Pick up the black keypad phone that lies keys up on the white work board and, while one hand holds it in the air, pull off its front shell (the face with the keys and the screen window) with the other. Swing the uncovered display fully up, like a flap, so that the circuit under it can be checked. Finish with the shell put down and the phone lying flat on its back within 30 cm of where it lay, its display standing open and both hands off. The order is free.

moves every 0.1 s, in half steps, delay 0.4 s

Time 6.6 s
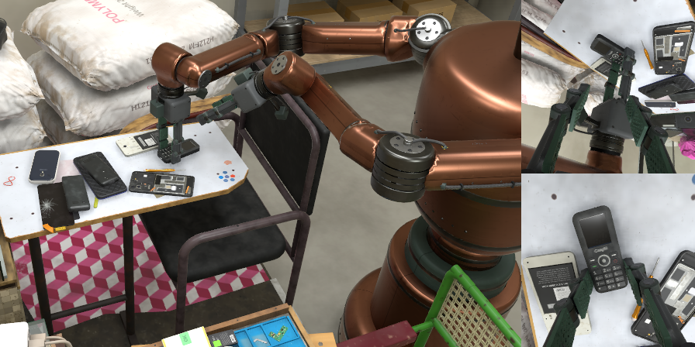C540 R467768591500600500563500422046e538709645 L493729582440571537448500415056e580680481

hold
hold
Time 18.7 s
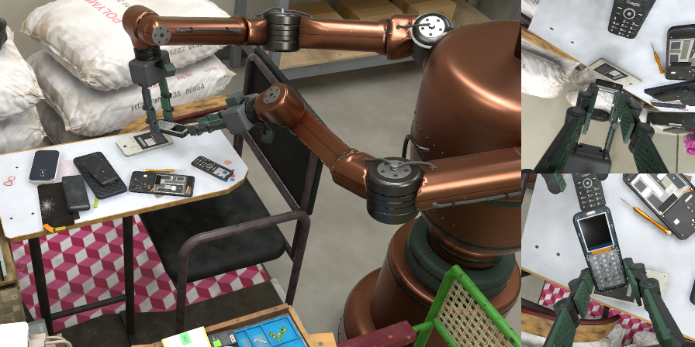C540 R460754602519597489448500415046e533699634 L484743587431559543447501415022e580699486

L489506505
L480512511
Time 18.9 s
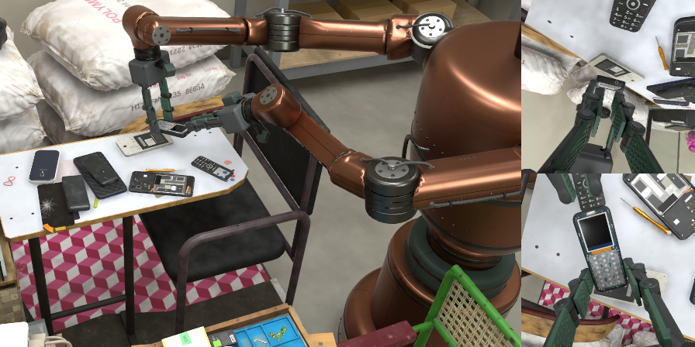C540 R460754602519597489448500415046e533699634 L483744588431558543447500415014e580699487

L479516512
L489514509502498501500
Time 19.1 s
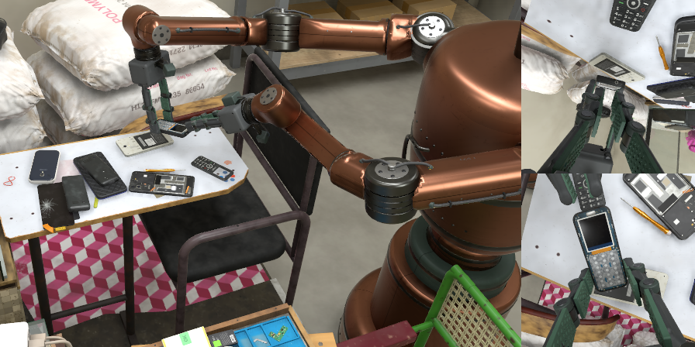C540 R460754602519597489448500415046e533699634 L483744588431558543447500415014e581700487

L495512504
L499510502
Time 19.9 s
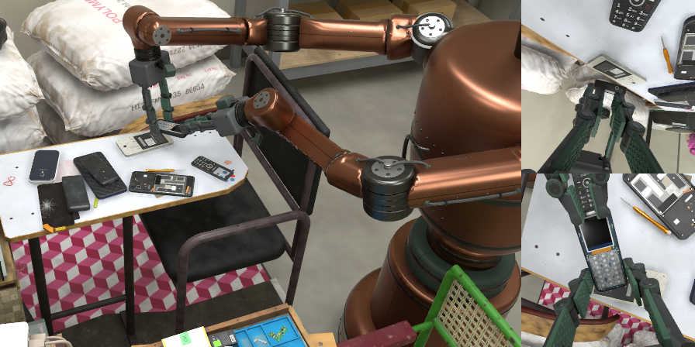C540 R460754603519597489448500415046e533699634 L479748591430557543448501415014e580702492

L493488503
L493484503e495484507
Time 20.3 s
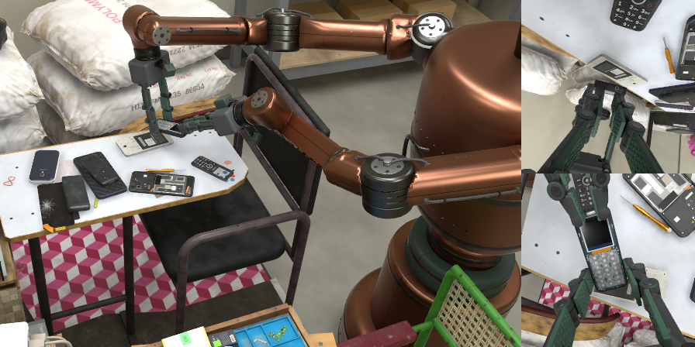C540 R459754603519598489448500415046e533699634 L478747591431558543448501415014e580702493

L483478510
L479478512
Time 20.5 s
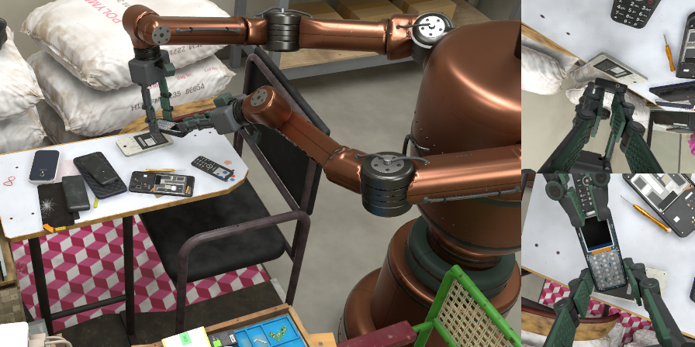C540 R459754603519598489448500415046e533699634 L478746591431558543448501415014e580701494

L474480516
L470486518
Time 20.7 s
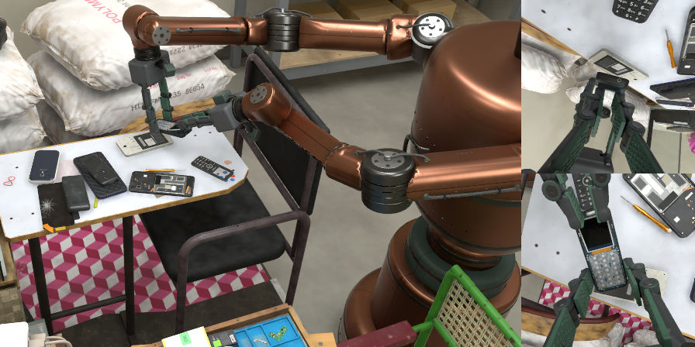C540 R459754603519598489448500415046e533699634 L477744592430557543448501415014e579699494

L466496520
L466506520
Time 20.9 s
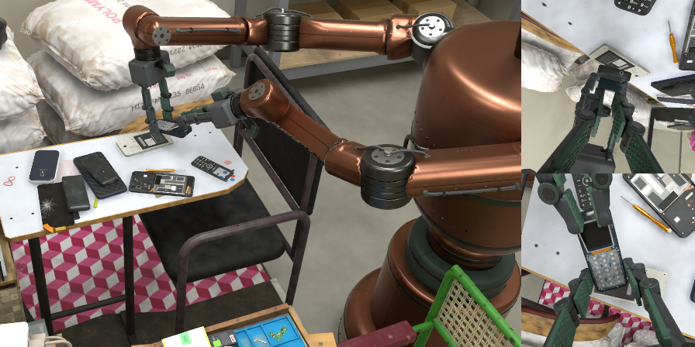C540 R459754603519598489448500415046e533699634 L476743592430557543448501415014e579698495

L467508519
L474512516
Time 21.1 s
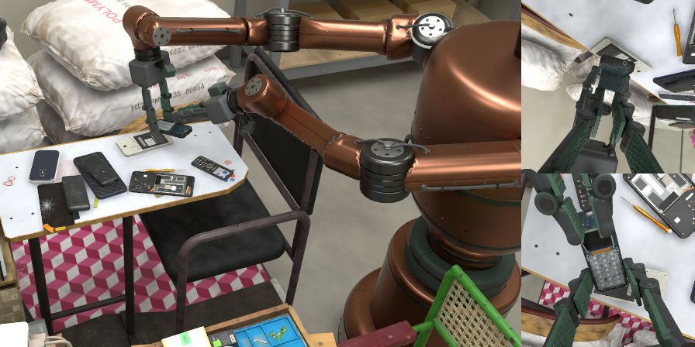C540 R460754603519598489448500415046e533700634 L473740594430557543448501415014e579695499

L479514512
L485512511
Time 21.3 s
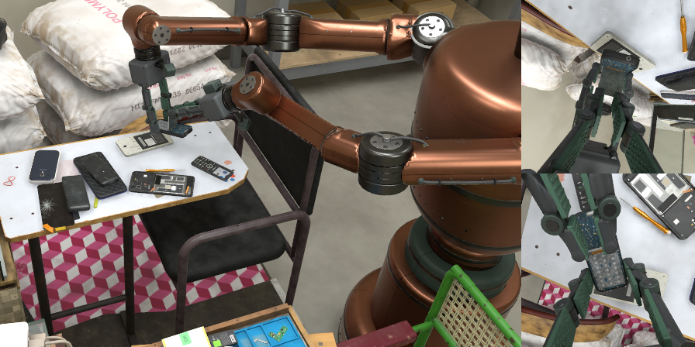C540 R460754602519597488448500415046e533699634 L469741596431557543448501415014e579695505

L488510506
L492508504
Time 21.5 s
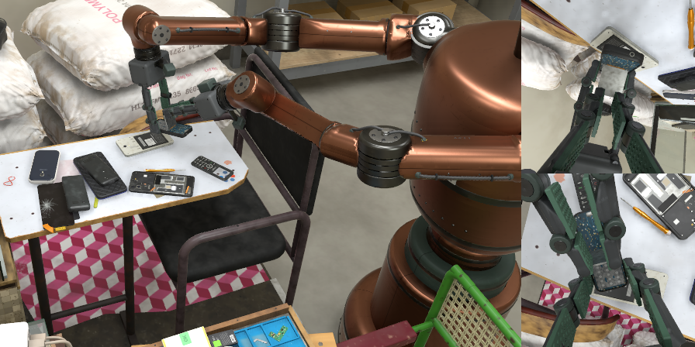C540 R460754602519597488448500415046e533699634 L467742598431558543448501415014e579695509

hold
hold
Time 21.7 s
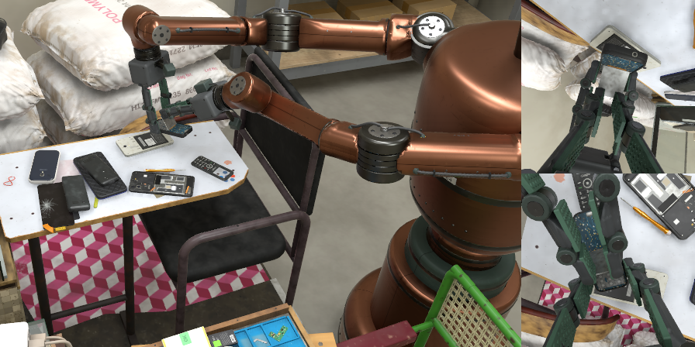C540 R460754602519597489448500415046e533699634 L465744599430557543448501415014e579696513

hold
L518490488498500499500
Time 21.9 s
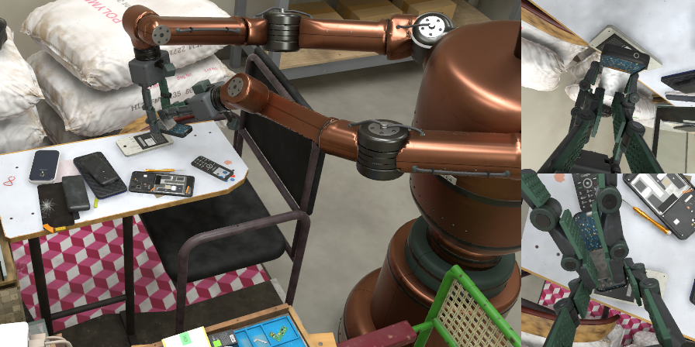C540 R460754602519597489448500415046e533699634 L464744599430557543448501415014e580696515

L539478476498500496500e491480430
L561462462496500495500e490466400
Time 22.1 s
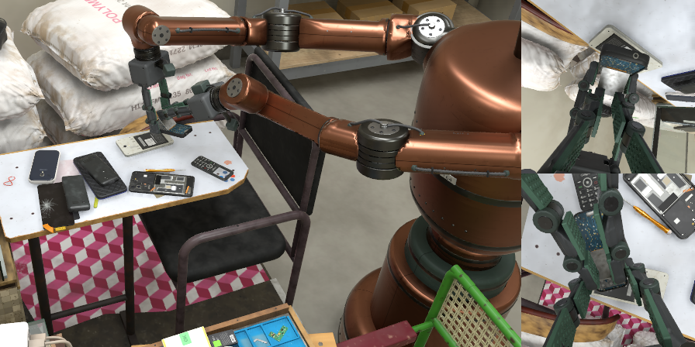C540 R460754603519597489448500415046e533699634 L464745599430557543448501415014e580697515

R502498497500498500500 L574452454496500492500e493454395
R506498492500488503500 L582446453494500488500e500446400
R509500487498476506500 L586444450492500487540e504438407
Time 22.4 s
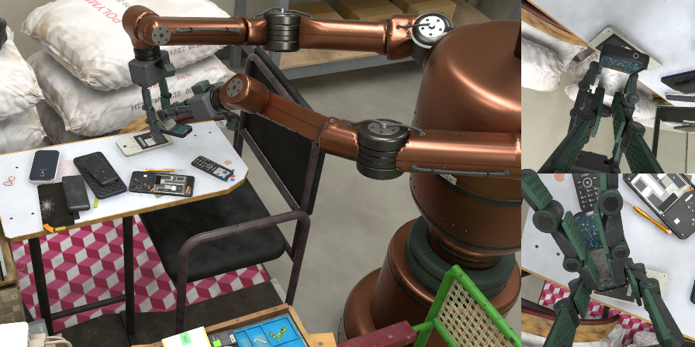C540 R460754602520597488448500414046e533699634 L465744599431558543448500415014e579696510

R513502482499464509500 L589446450492502487540e507434417
R513504482499460509500 L586446450492502487540
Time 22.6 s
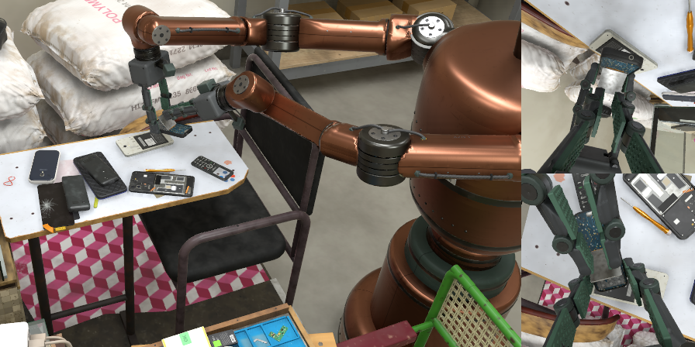C540 R460754602520597488448500414046e533699634 L471741595431559542448500414014e578692501

R513504482500458507500 L577450456494502488538
R511506484500458507500 L566458461494500488500
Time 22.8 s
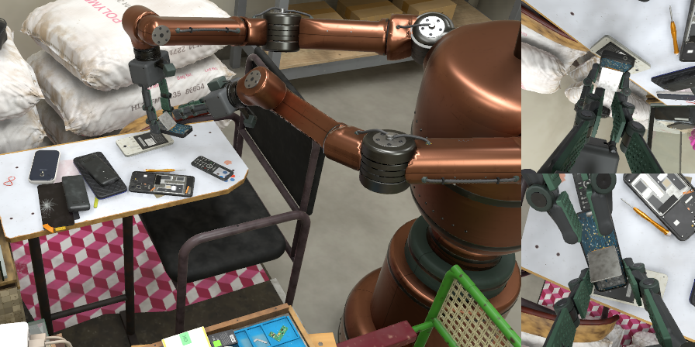C540 R460754602520597489450500413046e533699634 L476737592432561541448500414014e578690496

R510506485498458506500 L551468470
R509506487497458508500 L540474477496500495500
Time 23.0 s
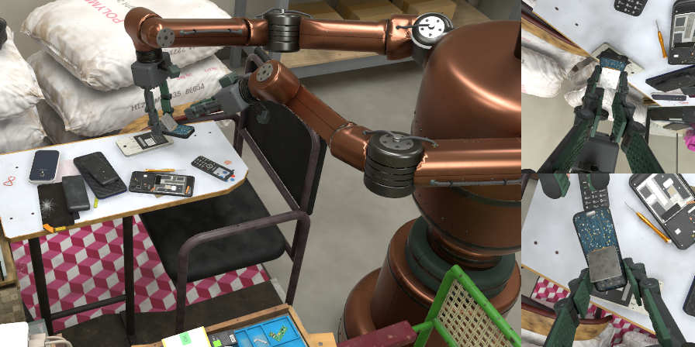C540 R461754600518598491462498407046e534701636 L486731586435565539448500414022e579682485

R509506487499458509500 L525486486
R509506487499456509500 L512492494
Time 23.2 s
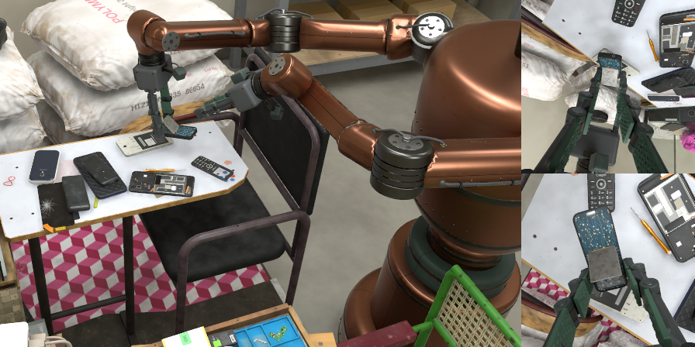C540 R462754598516598493475498403046e534701636 L492727582437568538448500415039e580678479

R508508486499456509500
R508508486499458509500
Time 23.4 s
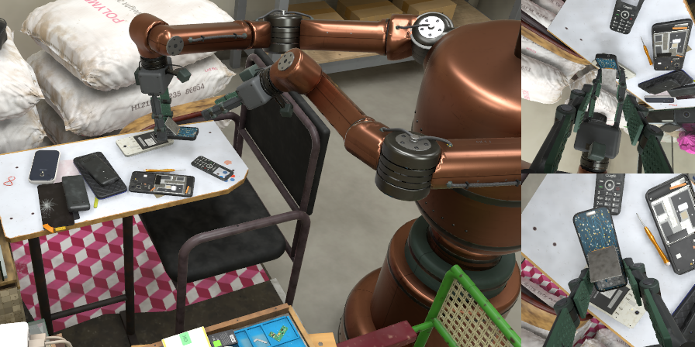C540 R463755597515599495488497401046e534702637 L497724580439570537448500414056e581675476

R509510487499458509500e503502517
R509508487500458507500
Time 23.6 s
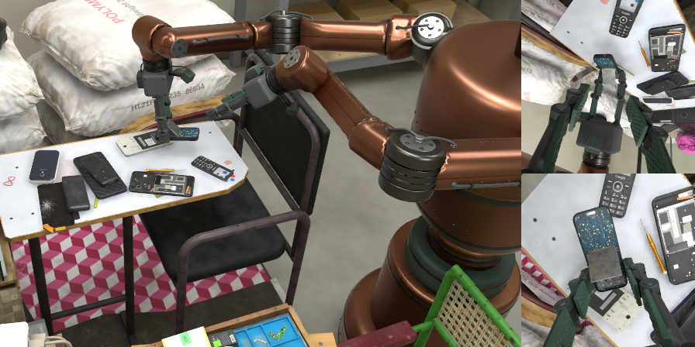C540 R464756596512599496501496400046e535703638 L499723579439570537448500415057e582674475

R508510489500458507500
R506512487499458509500
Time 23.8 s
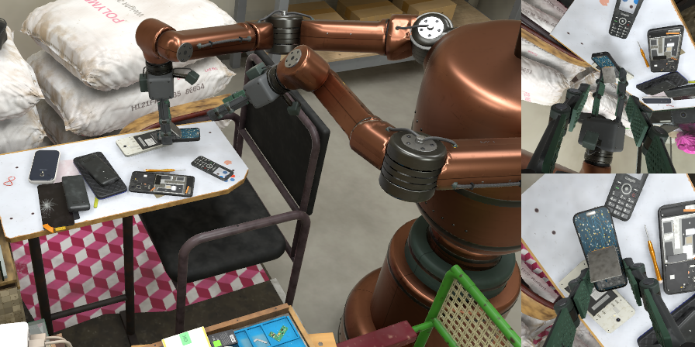C540 R464757595511599497512496401046e535703639 L499723579439570537448500415057e582674475

R508516489499458509500
R507518490499460509500
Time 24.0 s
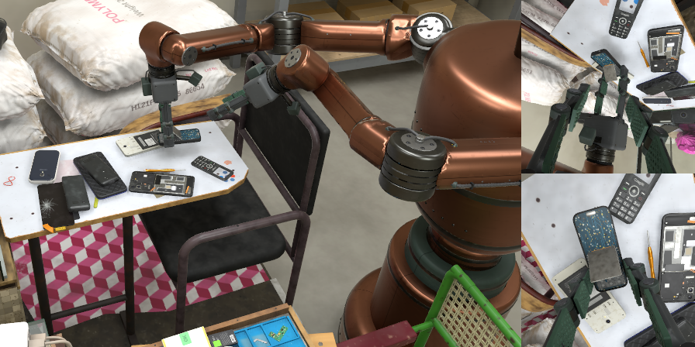C540 R465758594508600498524497403046e536704640 L499723579439571537448500415057e582674476

R506522492499468504500
R505524493499476504500
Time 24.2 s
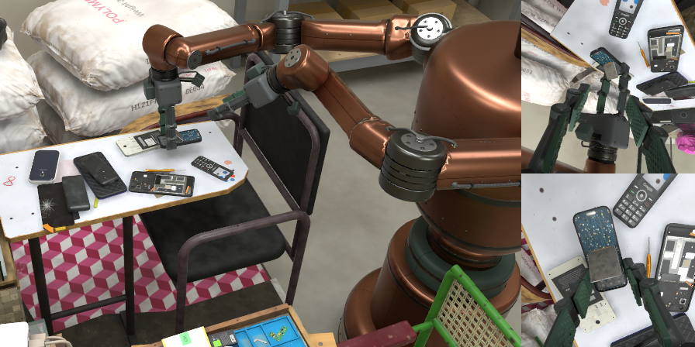C540 R465759593506600499537497407046e536704642 L499723579439571537448500415057e582674476

R503526495
R502524497
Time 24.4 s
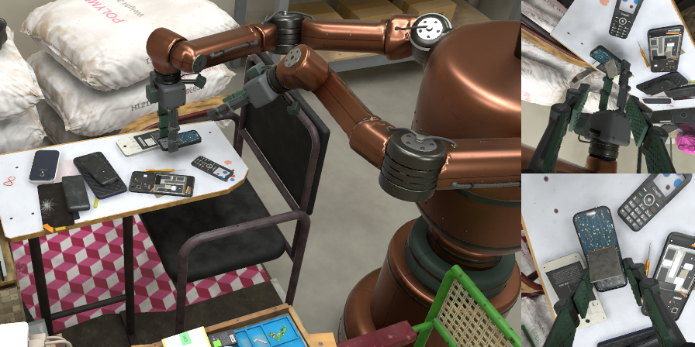C540 R466760591502600500552499415046e537705644 L499723579439571537448500415057e582674476

R501520498
R502516501
